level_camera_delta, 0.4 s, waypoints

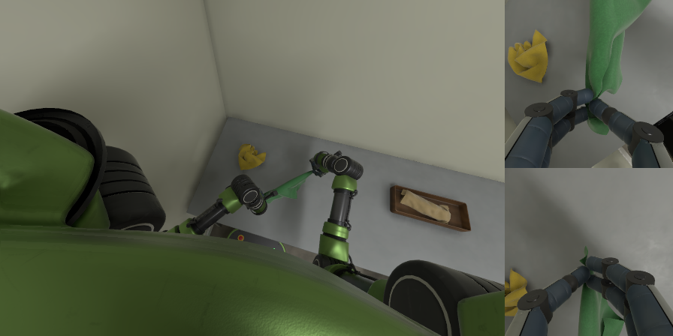R 298 796 353, 4 99 16, 57 10 -81, 0, tips 0 -7 146, 12 5 147, -12 3 146. L 34 793 215, 13 90 41, 41 33 -85, 0, tips 0 9 145, 12 -4 147, -12 -4 146. Base. Head 18 66. Camera 1804, 0 91 41, 100 0 0

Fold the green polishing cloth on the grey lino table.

R504500502500500500500t500509496i500492497m500495498 L496500498t500492497i500507497m500506497 B500500500
